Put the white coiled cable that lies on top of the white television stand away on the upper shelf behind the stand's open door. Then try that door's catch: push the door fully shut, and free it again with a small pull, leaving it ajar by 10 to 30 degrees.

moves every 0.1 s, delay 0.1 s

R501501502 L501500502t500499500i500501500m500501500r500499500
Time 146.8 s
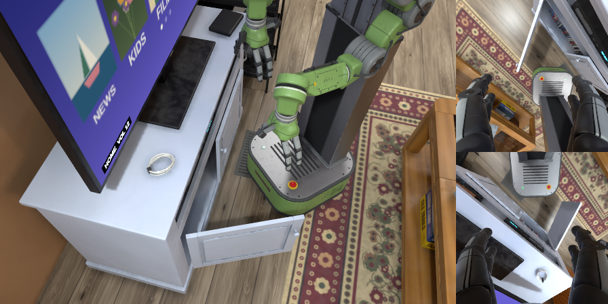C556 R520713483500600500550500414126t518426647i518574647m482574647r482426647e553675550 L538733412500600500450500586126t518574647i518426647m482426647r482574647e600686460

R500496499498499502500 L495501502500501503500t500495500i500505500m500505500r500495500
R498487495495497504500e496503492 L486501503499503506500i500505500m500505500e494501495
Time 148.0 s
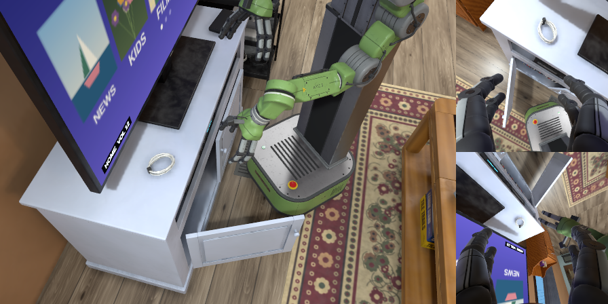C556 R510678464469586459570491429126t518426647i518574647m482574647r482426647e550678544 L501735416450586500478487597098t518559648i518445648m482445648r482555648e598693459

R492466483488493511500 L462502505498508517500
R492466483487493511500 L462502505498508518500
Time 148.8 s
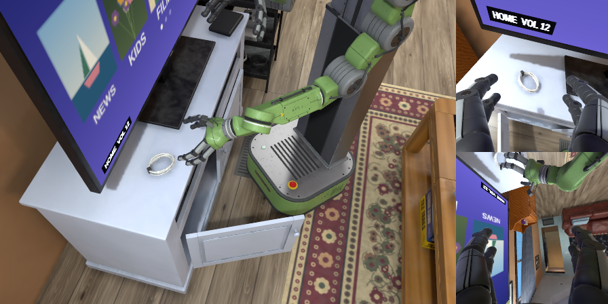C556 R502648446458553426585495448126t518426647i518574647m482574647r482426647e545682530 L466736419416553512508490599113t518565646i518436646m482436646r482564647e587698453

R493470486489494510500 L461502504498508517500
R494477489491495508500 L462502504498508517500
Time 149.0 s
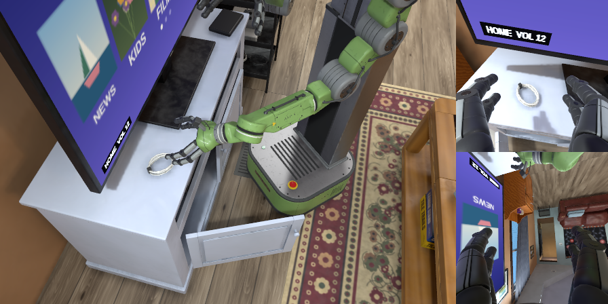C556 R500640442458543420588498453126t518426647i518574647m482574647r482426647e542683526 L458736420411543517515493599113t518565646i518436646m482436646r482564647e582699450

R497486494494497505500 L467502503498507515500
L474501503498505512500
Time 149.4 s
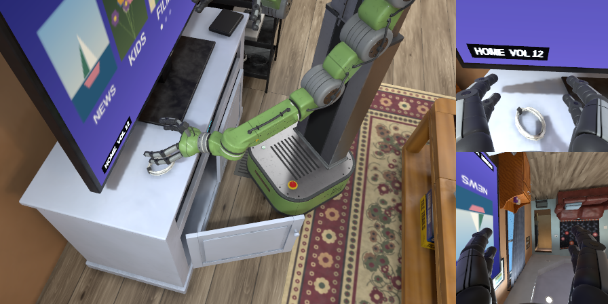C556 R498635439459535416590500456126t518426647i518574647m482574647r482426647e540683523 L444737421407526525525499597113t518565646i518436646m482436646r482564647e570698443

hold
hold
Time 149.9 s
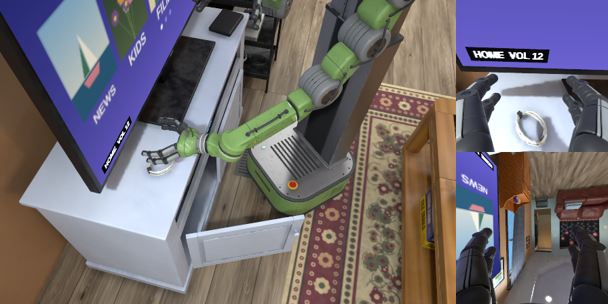C556 R498634439458534416590500456126t518426647i518574647m482574647r482426647e540683523 L443736421406524525526499597113t518565646i518436646m482436646r482564647e567697442

R502502503 L502500503
hold
hold
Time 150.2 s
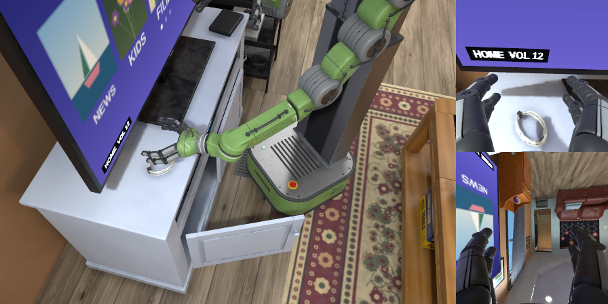C556 R498635439458534416590500456126t518426647i518574647m482574647r482426647e540683523 L443737421406524525526499597113t518565646i518436646m482436646r482564647e568697442

hold
Re495499496 Le492495495
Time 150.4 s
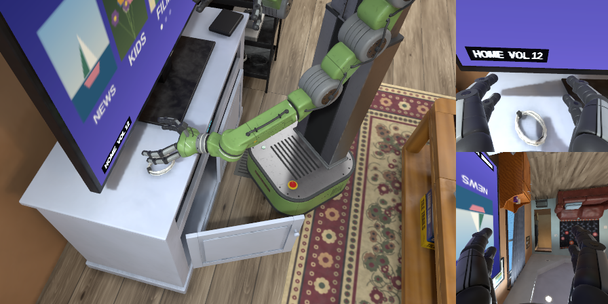C556 R499635440458534416590500456126t518426647i518574647m482574647r482426647e540683523 L444736421406524525526499597113t518565646i518436646m482436646r482564647e568697442

R501503502 L501502502
R501509502e495507496 L501507502e492504495
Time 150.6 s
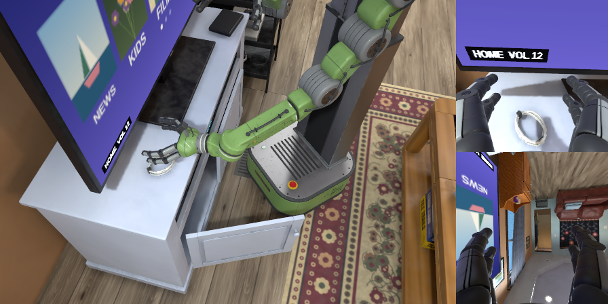C556 R499635440458534416590500456126t518426647i518574647m482574647r482426647e540683523 L444737421406524525526499597113t518565646i518436646m482436646r482564647e568697442

R501517502e495516495 L501516502e493514495
R501524502e495523494 L501523502e493522496
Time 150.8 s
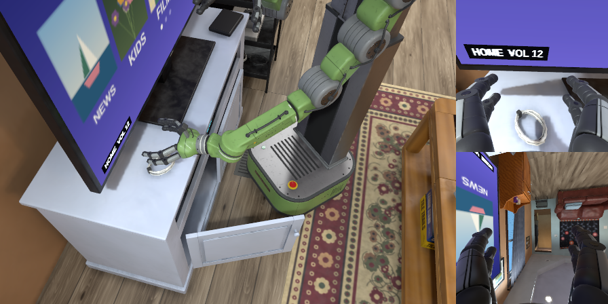C556 R499637440459534416590500456126t518426647i518574647m482574647r482426647e540685524 L444739421406524525526499597113t518565646i518436646m482436646r482564647e568698442

R500528502e496526496 L501527501e492522495
R501530502e497527499 L501529501e491520494
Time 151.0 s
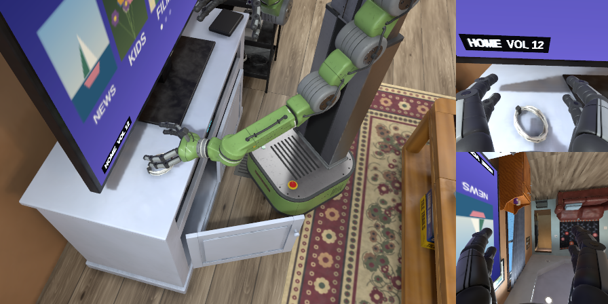C556 R499643440458534416590500456126t518426647i518574647m482574647r482426647e540690524 L444744421406524525526499597113t518565646i518436646m482436646r482564647e568703442

R501528502e497525498 L501527501e491519495
R501525502e496523496 L501523502e493519495
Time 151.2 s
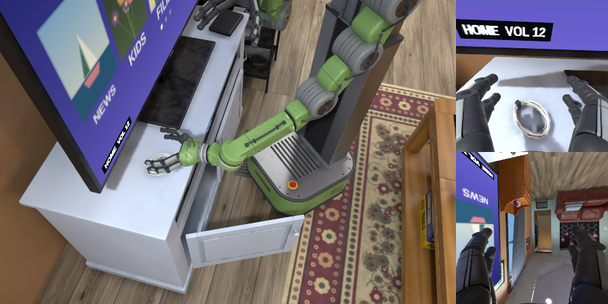C556 R499649440458534416590500456126t518426647i518574647m482574647r482426647e541696524 L443751421406524525526499597113t518565646i518436646m482436646r482564647e567709442

R501522502e495521495 L501522502e493519496
R501519502e495519493 L501519502499500500500e494519496
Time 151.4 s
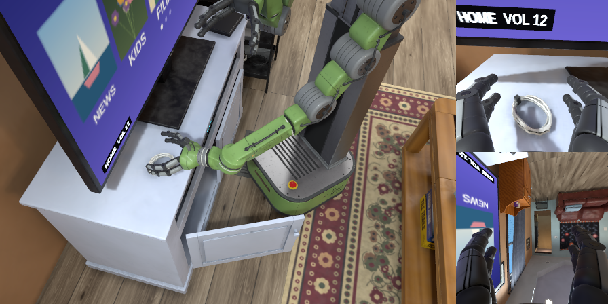C556 R498654440458534416590500456126t518426647i518574647m482574647r482426647e541701524 L443756421406524525526499597113t518565646i518436646m482436646r482564647e567714442

R501514501e494514491 L501512502e495516497
hold
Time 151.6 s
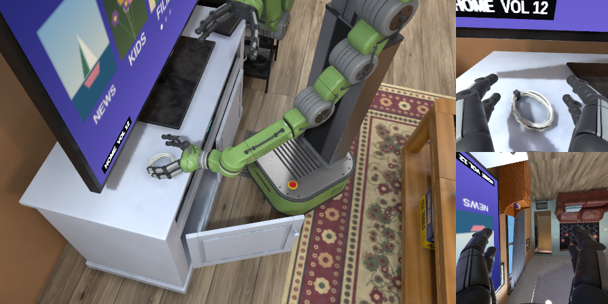C556 R498658440458534416590500456126t518426647i518574647m482574647r482426647e541706524 L443760421406524525526500597113t518565646i518436646m482436646r482564647e567719442

R502501502
hold
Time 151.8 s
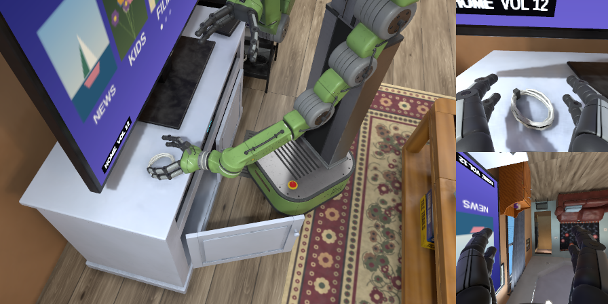C556 R498659439458534416590500456126t518426647i518574647m482574647r482426647e540707523 L443760421406524525526500597113t518565646i518436646m482436646r482564647e568721442

hold
hold
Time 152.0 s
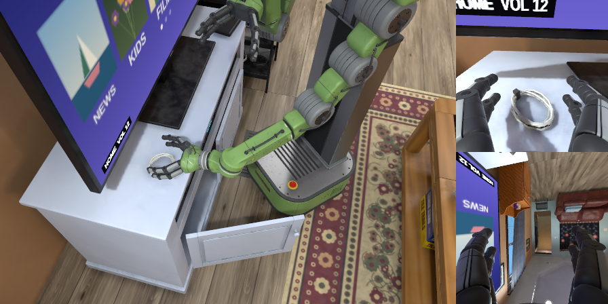C556 R499659440458534416590500456126t518426647i518574647m482574647r482426647e540707523 L443760421406524525526500597113t518565646i518436646m482436646r482564647e568721442

L501501501t500497500i500503500m500503500r500497500
L501503501t500494501i500507501m500507501r500494501
L501505502t500499500i500501500m500501500r500499500
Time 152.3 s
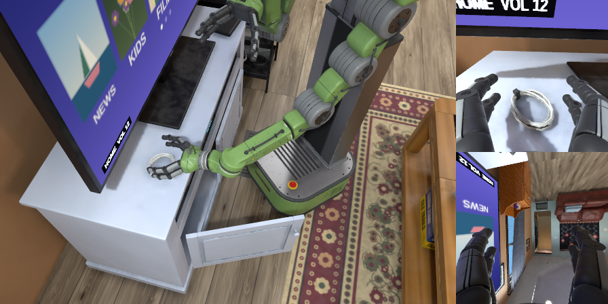C556 R499659440458534416590500456126t518426647i518574647m482574647r482426647e540707523 L443760421406524525526500597112t518564646i518436646m482436646r482564647e568721442

L501506503t500498501i500505501m500505501r500496501
L501506503t500501500i500499500m500499500r500501500
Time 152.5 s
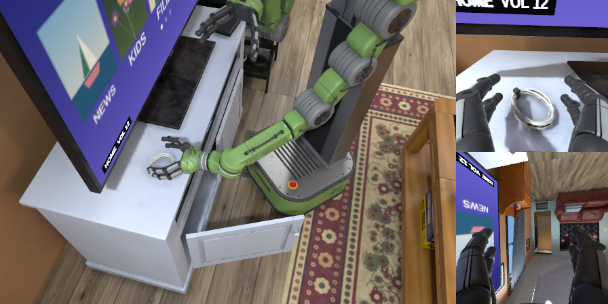C556 R499659440458534416590500456126t518426647i518574647m482574647r482426647e540707523 L443761421406524525526500597105t518561647i518440647m482440647r482561647e567721442

L501505503
L501505502r500501499
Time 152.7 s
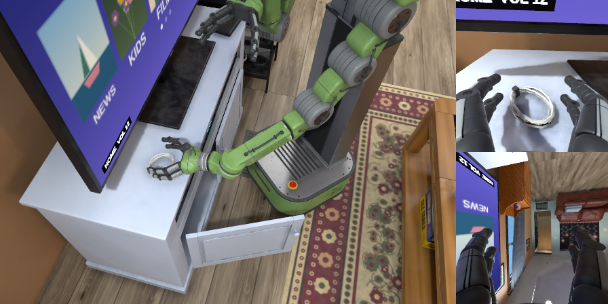C556 R499659440458534416590500456126t518426647i518574647m482574647r482426647e540707523 L443763421406524525526500597104t518561647i518441647m482441647r482560647e567721442

L501505502
L501505502
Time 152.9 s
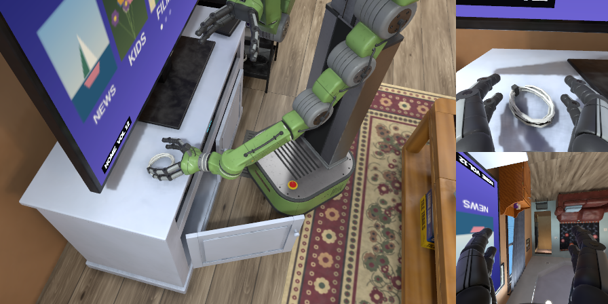C556 R499659440458534416590500456126t518426647i518574647m482574647r482426647e540707523 L443764421406524525526500597106t518562647i518439647m482439647r482561647e566721442

L501505502
L501505501
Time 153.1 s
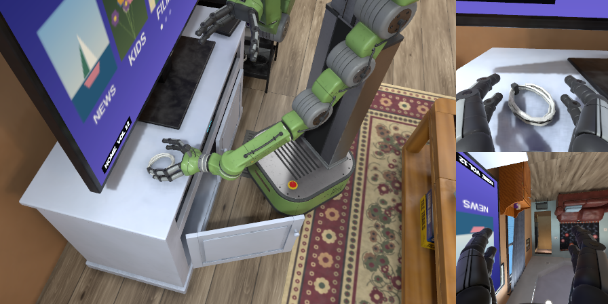C556 R499659440458534416590500456126t518426647i518574647m482574647r482426647e540707523 L443765422406524525526500597106t518562647i518439647m482439647r482561647e566721442

L501506501
L502506502
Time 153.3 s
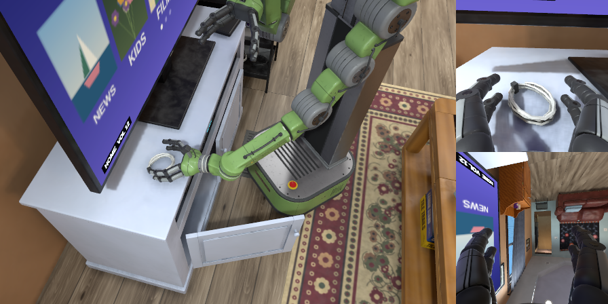C556 R499659440458534416590500456126t518426647i518574647m482574647r482426647e540707523 L443766422406524525526500597106t518562647i518439647m482439647r482561646e565720441

L502505502
L501505502
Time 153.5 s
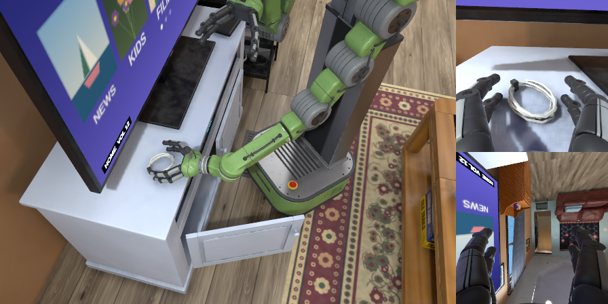C556 R499659440458534416590500456126t518426647i518574647m482574647r482426647e540707523 L443768421406524525526500597106t518562647i518439647m482439647r482561646e565720441

L501505502
L502505502
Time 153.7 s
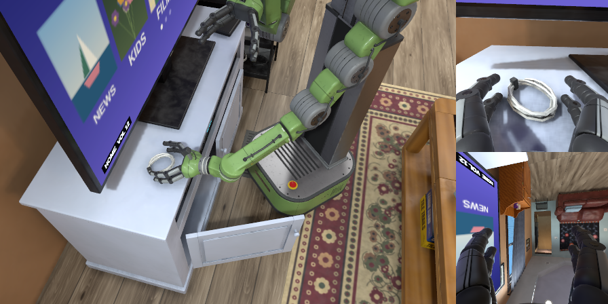C556 R499659440458534416590500456126t518426647i518574647m482574647r482426647e540707523 L443769421406524525526500597106t518562647i518439647m482439647r482561646e564720441

L501499502500500500500
L502499502m500499500
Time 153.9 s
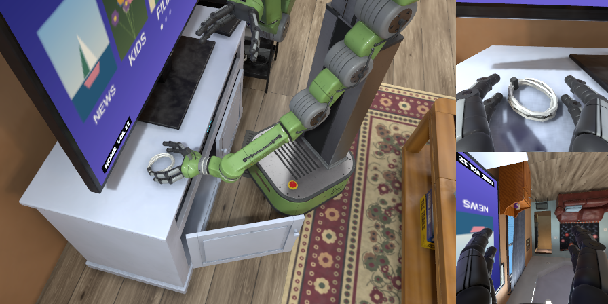C556 R499659440458534416590500456126t518426647i518574647m482574647r482426647e540707523 L443769421406524525526500597106t518562647i518439647m482439647r482561646e563719440

hold
R501500502
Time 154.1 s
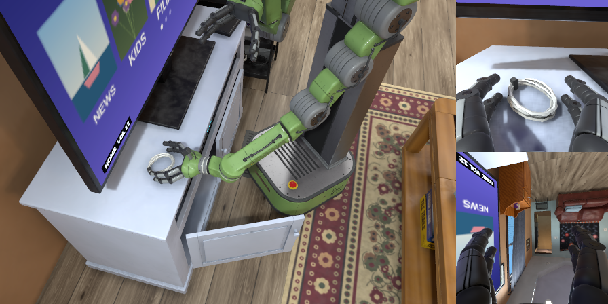C556 R499659440458534416590500456126t518426647i518574647m482574647r482426647e540707523 L443769422406524525526500597106t518562647i518439647m482439647r482561646e564720441

Lr500500501
Lm500499499
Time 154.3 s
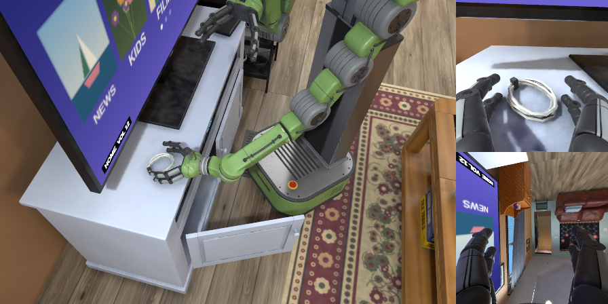C556 R499659440458534416590500456126t518426647i518574647m482574647r482426647e540707523 L443769421406524525526500597106t518562647i518439647m482439647r482561646e564720441

Lt500498500i500501500m500500499r500498501
L501499502t500497500i500503500m500503500r500497500
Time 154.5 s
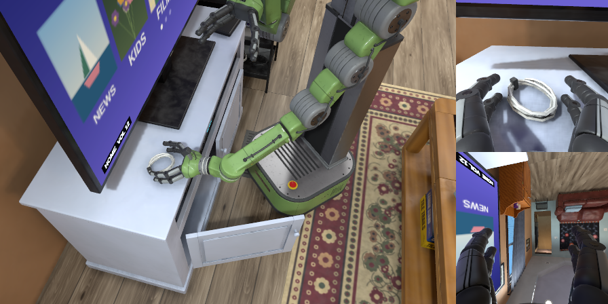C556 R499659440458534416590500456126t518426647i518574647m482574647r482426647e540707523 L443769422406524525526500597106t518561647i518439647m482439646r482561647e564720441

L501497502t500492501i500511501m500511502r500489501
Lt500487501i500519501m500519502r500480501
Lt500481500i500527500m500528500r500472500
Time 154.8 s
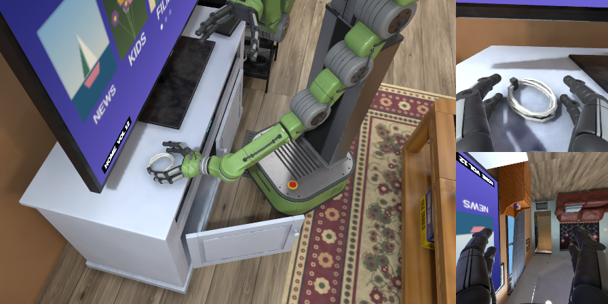C556 R499659440458534416590500456126t518426647i518574647m482574647r482426647e540707523 L443769422406524525526500597099t518558647i518443647m482442647r482558647e564720441

Lt500483499i500524498m500524498r500476498
Lt500485498i500519497m500525497r500476497
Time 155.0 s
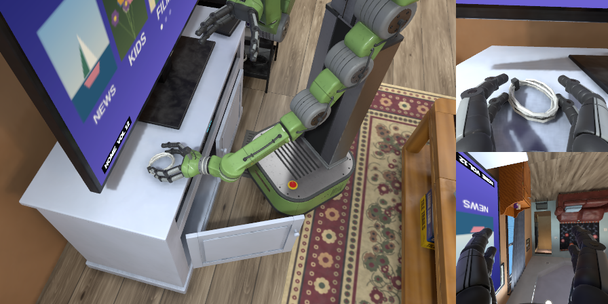C556 R499659440458534416590500456126t518426647i518574647m482574647r482426647e540707523 L443768422406524525526500597074t518547648i518457648m482451648r482548648e564720441

Lt500492499i500510498m500524497
Li500504499
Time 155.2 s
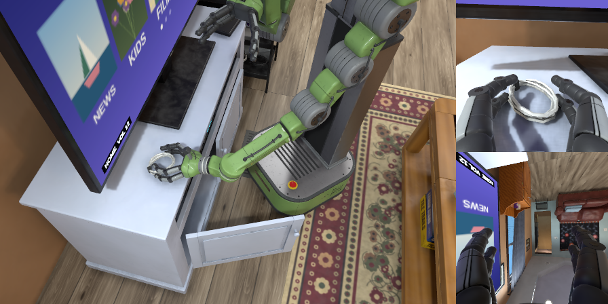C556 R499659440458534416590500456126t518426647i518574647m482574647r482426647e540707523 L443768422406524525526500597050t518537647i518471646m482452648r482547648e564720441

Lt500508501i500484502m500507499r500494499
Li500483501m500508498r500493498
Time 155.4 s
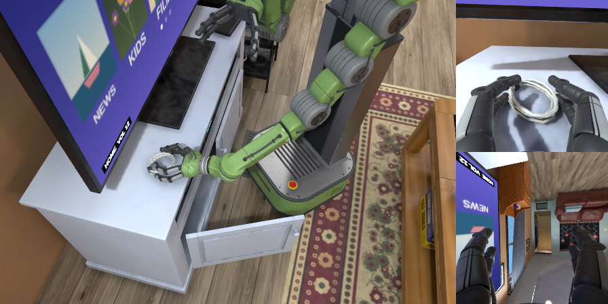C556 R499659440458534416590500456126t518426647i518574647m482574647r482426647e540707523 L443768422406524525526500597043t518533646i518475645m482452648r482547648e564720441

Lt500507500m500510498r500492498
Lm500511499r500490499
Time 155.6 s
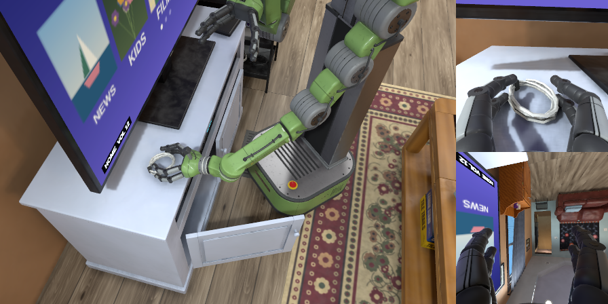C556 R499659440458534416590500456126t518426647i518574647m482574647r482426647e540707523 L443768422406524525526500597060t518540647i518464647m482451647r482548647e564720441

Li500498500m500513499r500489499
Lm500514499r500487499
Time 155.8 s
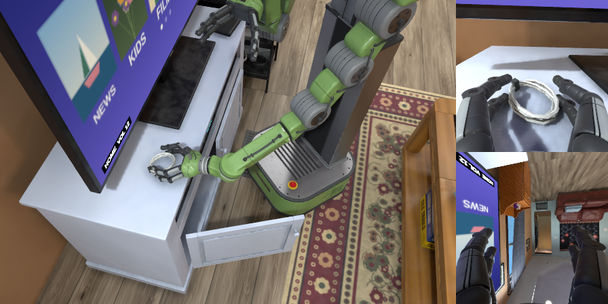C556 R499659440458534416590500456126t518426647i518574647m482574647r482426647e540707523 L443768422406524525526500597067t518542647i518458646m482452646r482548646e564720441

Lm500515499r500486499
Lm500516499r500485500
L502498502m500517499r500484500
L508492504500499500500m500518499r500483500
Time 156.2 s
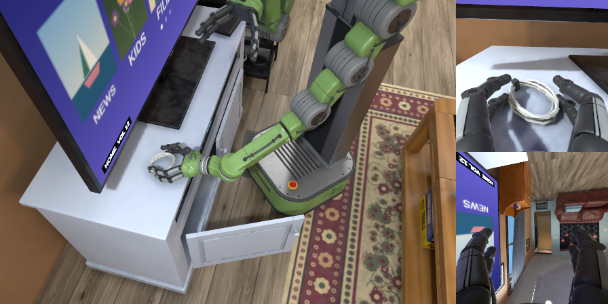C556 R499659440458534416590500456126t518426647i518574647m482574647r482426647e540707523 L443768422406524525526500597068t518542646i518458647m482452646r482548646e564720441

L517485508m500519499r500482500
L531486514500498500500m500520499r500480499
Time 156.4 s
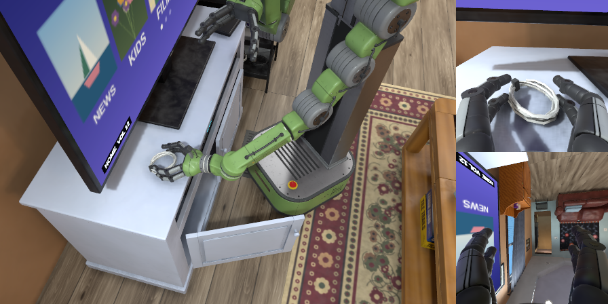C556 R498659440459534416590500456126t518426647i518574647m482574647r482426647e540707523 L445766422406524524525500597068t518542646i518458647m482452646r482548646e567721442

L543491520500496500500m500521499r500479499
L550497524500495500500m500522499r500478499
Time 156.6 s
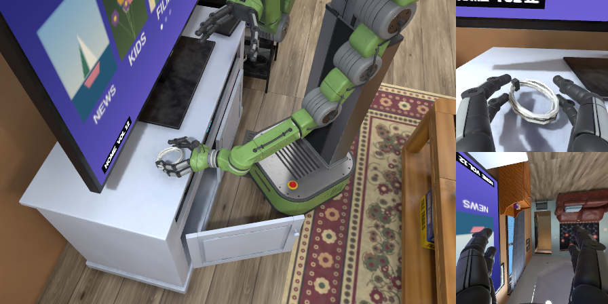C556 R499659440459534416590500456126t518426647i518574647m482574647r482426647e540707523 L453764425406525522523500597068t518542646i518458647m482452646r482548646e575724447

L552499525500496501500m500524498r500477498
L552500524500496501500m500525498r500476498
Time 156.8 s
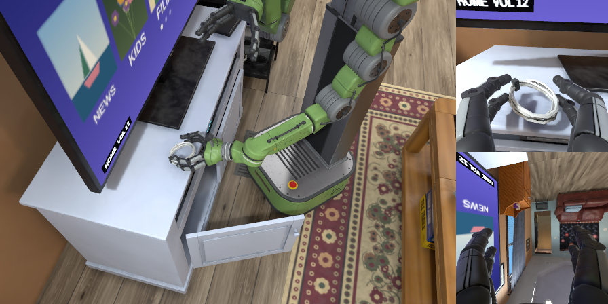C556 R499659440459534416590500456126t518426647i518574647m482574647r482426647e540707523 L464763430405525519519500598068t518542646i518458647m482452646r482548646e587728453

L552500523500495501500m500526498r500475498
L552501524500495501500m500527498r500474498
